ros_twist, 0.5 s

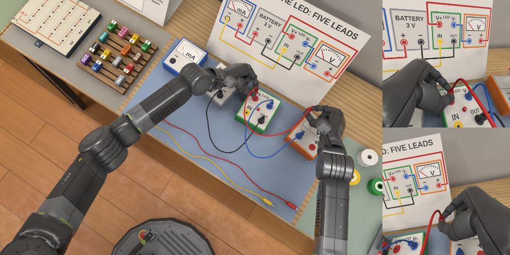R 730 3 953, 18 68 -71, 97 -25 1, 1, tips 16 35 124, 16 57 125, 7 46 63, -10 44 56, -22 42 51. L 694 173 903, 15 -67 -73, -98 -20 -2, 0, tips 16 -36 124, 16 -56 125, 7 -45 63, -10 -43 56, -22 -42 51. Base. Camera 287 53 1873, 19 18 -96, 66 -75 -1

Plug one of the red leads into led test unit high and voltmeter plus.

right_twist: {linear: {x: 0.000, y: -0.001, z: 0.000}, angular: {x: 0.00, y: 0.00, z: 0.00}}
right_gripper: {position: 0.000}
right_thumb: {thumb_x: 0.000, thumb_y: 0.000, thumb_z: 0.000}
right_index: {index_x: 0.000, index_y: 0.000, index_z: 0.000}
right_middle: {middle_x: 0.000, middle_y: 0.000, middle_z: 0.000}
right_ring: {ring_x: 0.000, ring_y: 0.000, ring_z: 0.000}
right_little: {little_x: 0.000, little_y: 0.000, little_z: 0.000}
left_twist: {linear: {x: 0.004, y: -0.008, z: -0.015}, angular: {x: 0.00, y: 0.00, z: 0.00}}
left_gripper: {position: 0.000}
left_thumb: {thumb_x: 0.000, thumb_y: 0.000, thumb_z: 0.000}
left_index: {index_x: 0.000, index_y: 0.000, index_z: 0.000}
left_middle: {middle_x: 0.000, middle_y: 0.000, middle_z: 0.000}
left_ring: {ring_x: 0.000, ring_y: 0.000, ring_z: 0.000}
left_little: {little_x: 0.000, little_y: 0.000, little_z: 0.000}
cmd_vel: {linear: {x: 0.000, y: 0.000}, angular: {z: 0.000}}
